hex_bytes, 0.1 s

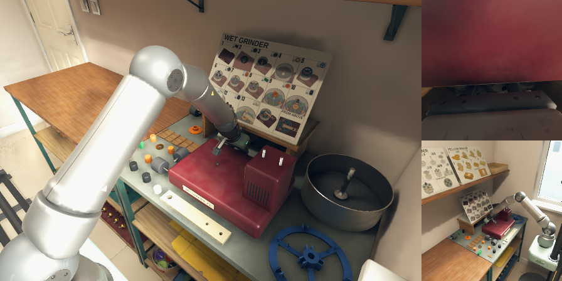R 112 616 756, 30 87 39, -80 0 60, 53. Base. Camera 1494, 0 60 80, 100 0 0

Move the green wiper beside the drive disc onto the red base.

8078068247FF80B803849800800800
